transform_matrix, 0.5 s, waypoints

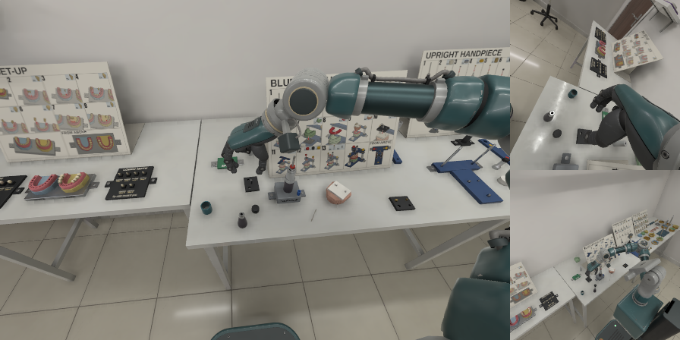R 456 -20 155, 1 2 -100, 27 96 2, 45, tips 15 15 125, 23 74 125, 6 74 125, -10 40 66, -22 39 60. Base. Head -6 49. Camera 131 -11 520, 65 -6 -75, -10 -100 0
matrix: -0.962 0.274 0.005 0.456 0.274 0.962 0.021 -0.020 0.001 0.021 -1.000 0.155; gripper: 0.045; thumb: 0.015 0.015 0.125; index: 0.023 0.074 0.125; middle: 0.006 0.074 0.125; ring: -0.010 0.040 0.066; little: -0.022 0.039 0.060
base: 0.000 0.000 0.000
head: -0.098 0.851

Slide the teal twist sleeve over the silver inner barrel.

matrix: -0.993 0.115 0.009 0.446 0.115 0.992 0.048 0.075 -0.003 0.049 -0.999 0.102; gripper: 0.026; thumb: 0.015 0.025 0.124; index: 0.023 0.070 0.125; middle: 0.006 0.070 0.125; ring: -0.010 0.040 0.065; little: -0.021 0.039 0.060
base: 0.000 0.000 -0.001
head: -0.084 0.853
